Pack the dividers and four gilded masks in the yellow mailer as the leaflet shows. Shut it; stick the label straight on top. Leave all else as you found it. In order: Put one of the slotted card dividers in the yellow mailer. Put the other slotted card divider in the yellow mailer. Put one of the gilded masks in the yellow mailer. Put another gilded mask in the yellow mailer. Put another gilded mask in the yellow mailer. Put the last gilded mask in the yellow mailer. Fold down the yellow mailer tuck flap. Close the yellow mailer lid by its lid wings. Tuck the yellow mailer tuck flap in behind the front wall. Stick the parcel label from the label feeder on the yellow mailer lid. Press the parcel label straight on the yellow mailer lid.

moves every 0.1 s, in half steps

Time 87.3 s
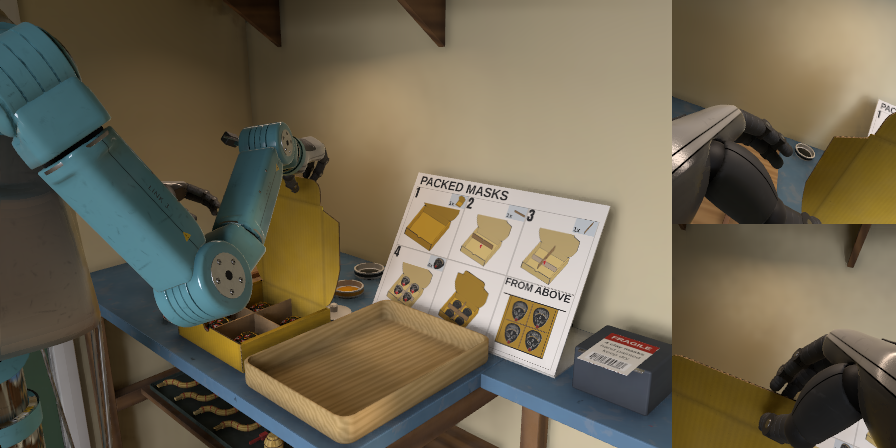C517 R480574544490578562567459562022t516530624i524567625m506566625e455579436 L427595581581543460455500411060t515495624i524418626m506422626e306562563

R503516503i500499500 L517498522t500489500i500512500m500505500
L502500502500502500500t500489500i500505500m500505500
Rt500499500 Lt500490500i500505500
Lt501500500
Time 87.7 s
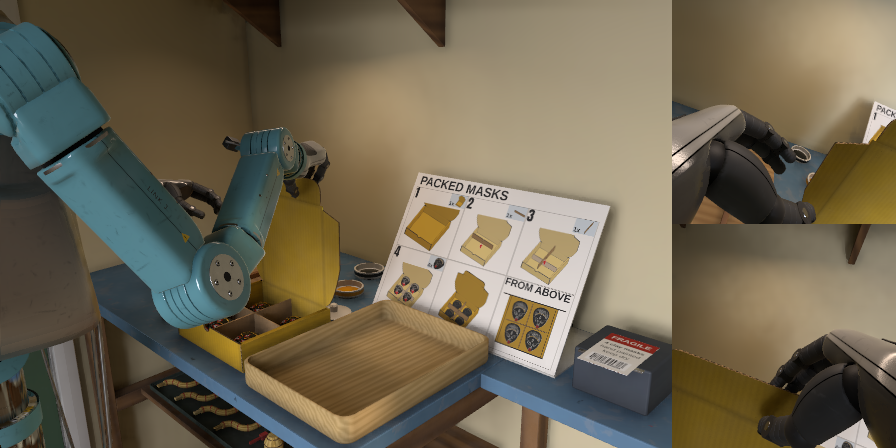C517 R480575545489577562567459562026t515526624i524567626m506568625e455580435 L428595582580542458454500411040t515482625i524427626m506428626e309559566

R500502500 Lt501493499i500507499m500505499
Rt500505500i500495500m500495500 Lt500497500i500501500m500501500
Lt500494499i500502499m500502499
Rt500505500i500494500m500495500 Lt500498500i500498500m500498500
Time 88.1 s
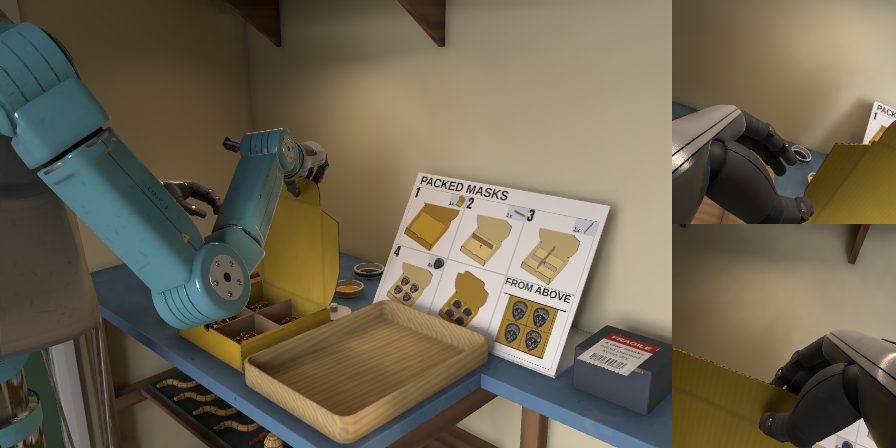C517 R480575544490577562567459562018t515530624i524563626m506563625e455580435 L428595582580542458454500411032t515478624i524430625m506431625e309560566

Rt500504500i500494500m500495500 L500500500t500499500
Rt500504500i500494500m500495500
Rt500504500i500494500m500495500
Rt500504500i500494500m500494500
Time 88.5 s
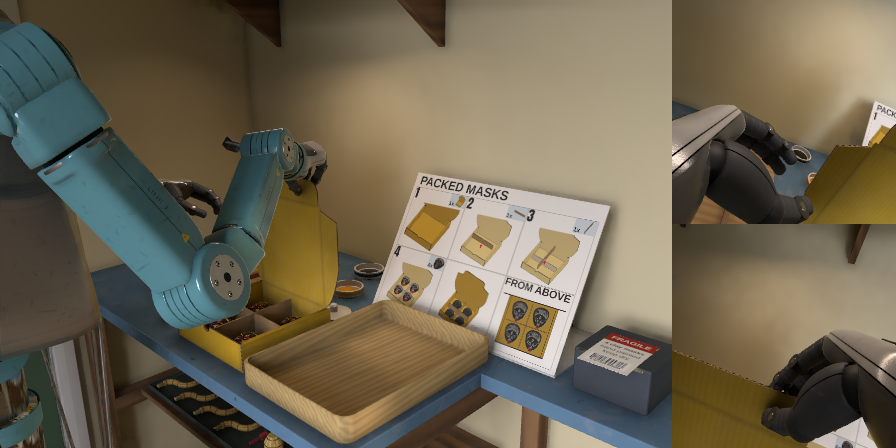C517 R480575545489577562567459562007t515535624i524556626m506558626e455580435 L428595582580542458454500411034t515478624i524429625m506429625e309560566

Rt500504500i500493500m500494500
Rt500505500m500494500
Rt500503499i499496498m500499499
Rt501509497i498494497m500498498
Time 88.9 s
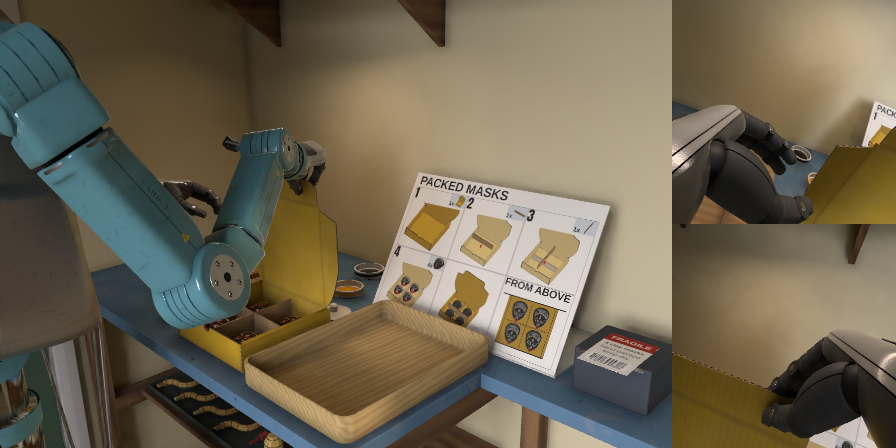C517 R480575544489577562567459562002t515535625i524553626m506552625e455580435 L428595582580542458454500411034t515478624i524429625m506429625e309560566

Rt502515494i497492496m500496497
Rt502518493i498493496m500495497
hold
Rt502516494m499498498
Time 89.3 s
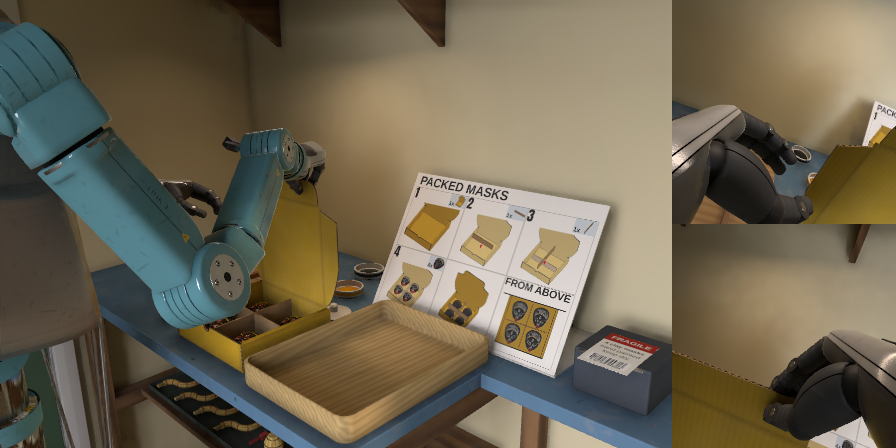C517 R480575545489578562567460562000t516538624i524553626m507551624e455580435 L428595582580542458454500411034t515478624i524429625m506429625e309560566

Rt501514495m499497498
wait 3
R500496500
hold
hold
R494498492511500488500
R487500485521500478500
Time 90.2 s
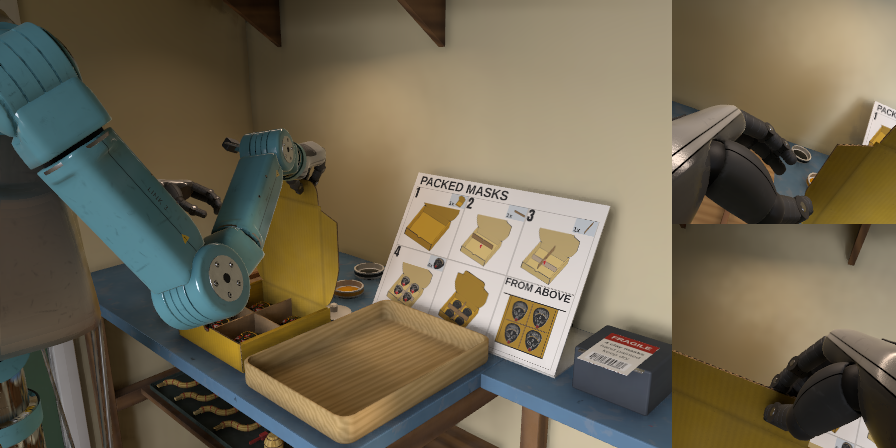C517 R480575544492576564566456561000t515538624i524553626m506551623e453580434 L428595582580542458454500411034t515478624i524429625m506429625e309560566

R486506482525498473500
R487506487525498473500
R488508489525500473500
R488510489525500473500
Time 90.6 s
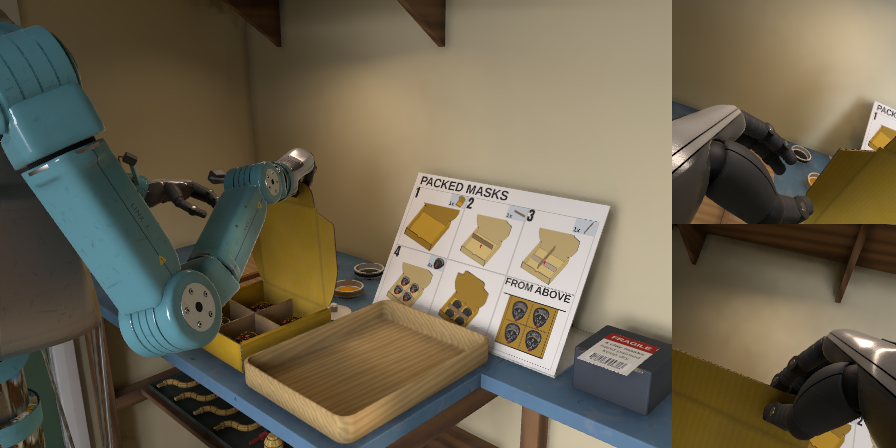C517 R478576542505564577555434551000t516539624i524555626m506551623e445585426 L428595582580542458454500411034t515478624i524429625m506429625e309559566

R488514489525500473500
R488516491525500473500
R490518491525500473500t499512496i497488496m500496498
R491520494525500473500
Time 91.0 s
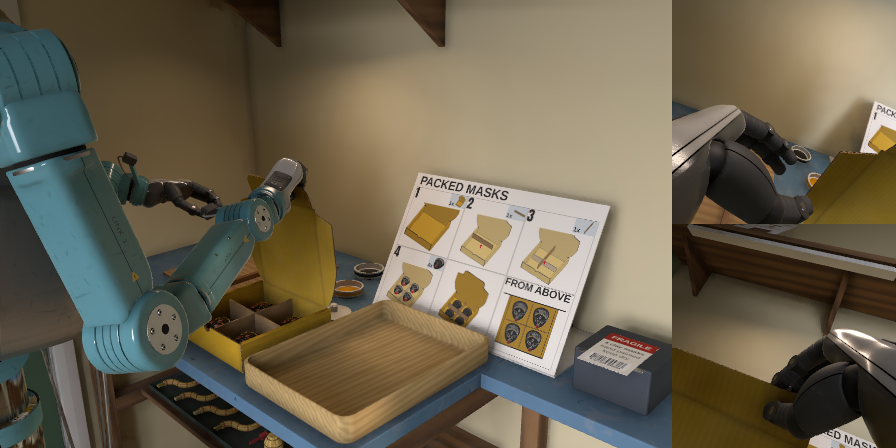C517 R476577540516547587540417537000t517539623i525557626m506552623e436589422 L428595582580542458454500411034t515478624i524429625m506429625e309559566

R493522496524500475500
R493526496524500475500
R495526497523500472500t498510497i497488496
R494528499523500472500
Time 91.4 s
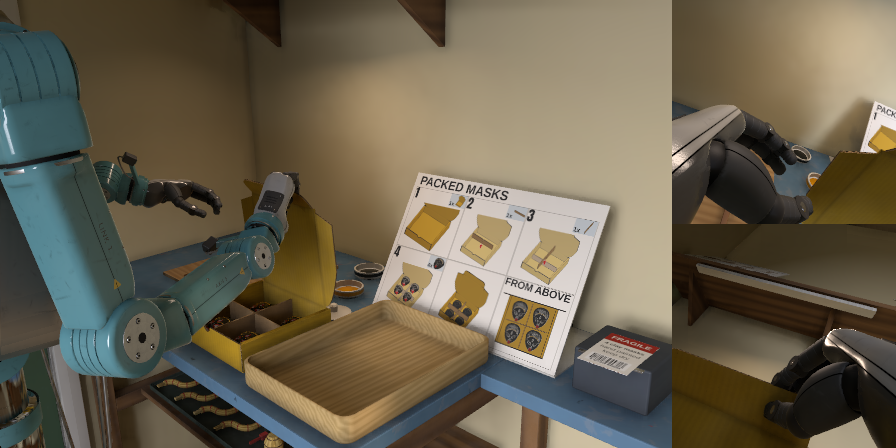C517 R474578538523526594523405521000t516541623i524556627m506553624e430590424 L428595582580542458454500411034t515478624i524429625m506429625e309560566

R496528499522500474500i497486495
R498528500522500476500
R500528502517500481500m499493497
R501526504511500486500
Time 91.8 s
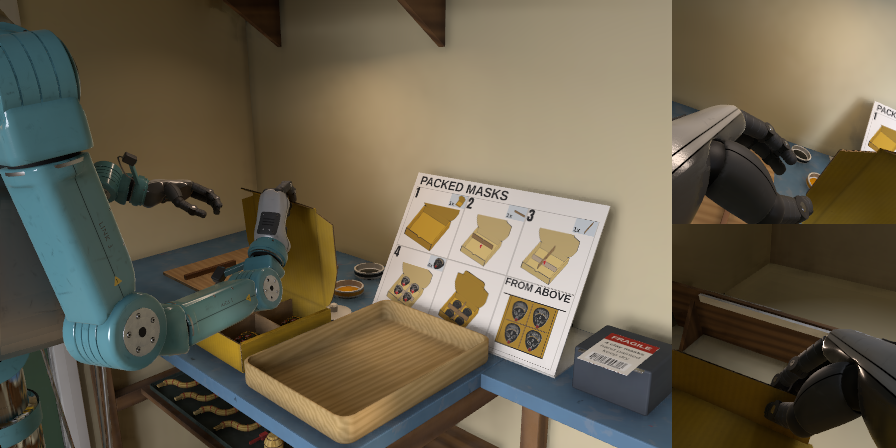C517 R473581538526506596506400504000t516541624i524555626m506553624e429590429 L428595582580542458454500411034t515478624i524429625m506429625e309560566

R503526505507500489500
R503524505504500493500
Rt500509496i497490496
hold
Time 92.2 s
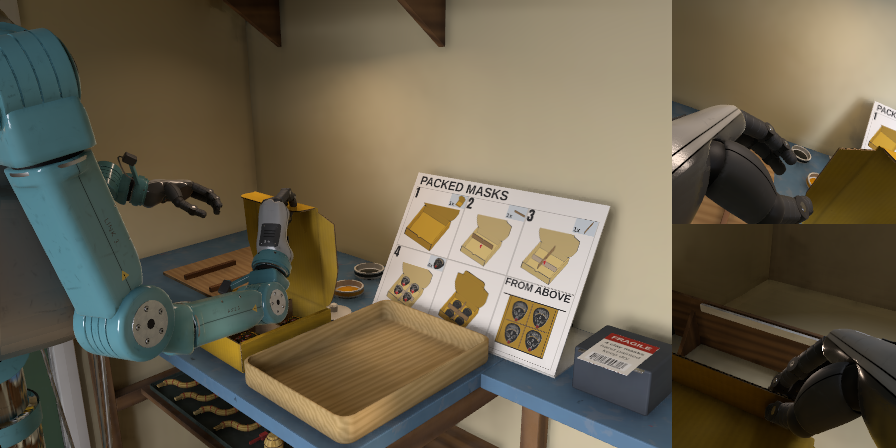C517 R473584538526499597499400499000t515540624i524553626m506553624e431589433 L428595582580542458454500411034t515478624i524429625m506429625e309560566

R503510503498500502500
hold
hold
R503508503
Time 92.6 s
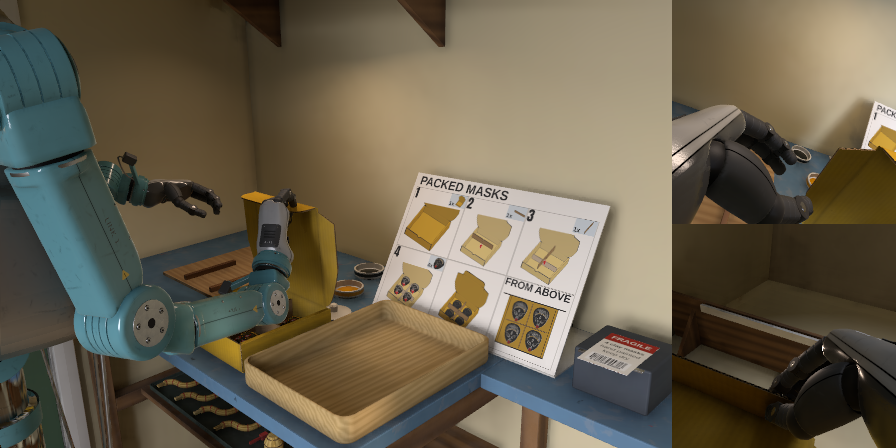C517 R473584538526499597499400499000t515540623i523553626m506553624e431589433 L428595582580542458454500411034t515478624i524429625m506429625e309560566

R503510503t500505498i499496498m500496498 Lt500498500m500501500
R503514503t500501500i500501500m500499500 Lt500494499i500502500m500502500
R503518503t500499500m500501500 Lt500498500i500501500m500501500
R502520502t500498500i500501500m500501500 Lt500501500
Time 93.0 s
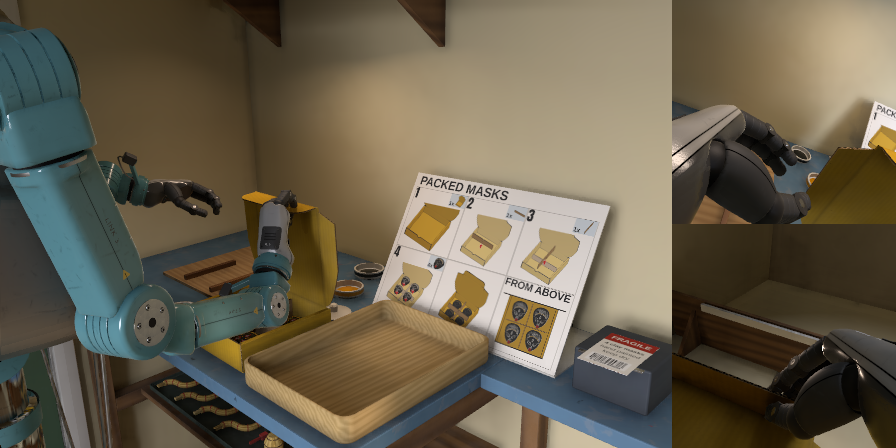C517 R474585538526499597499400499002t515540623i524557627m506557625e431589433 L428595582580542458454500411029t515475624i524430625m506430625e309560566

R501522504t500497500i499500499m500500499 Lm500499500
R501522504t500496500i499500499m500500499
R501522504t500490501i500510500m500505499
R501522504t500486501i500514499m499511499
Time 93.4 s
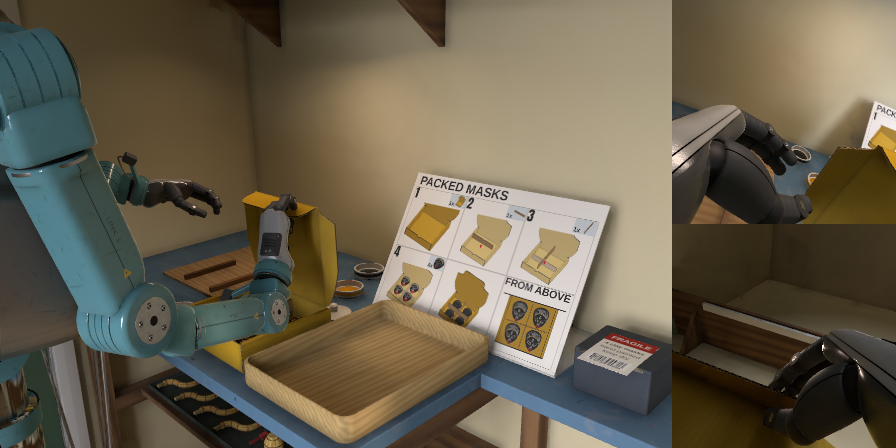C517 R474588538526499597499400499018t514533624i524565627m507566626e431589434 L428595582580542458454500411032t515477624i524430625m506430625e309560566

R501520504i500514498m499510498
R501518504t501493500i500508496m500506498
R501516504i500503497
R502512502i500499498m501497499
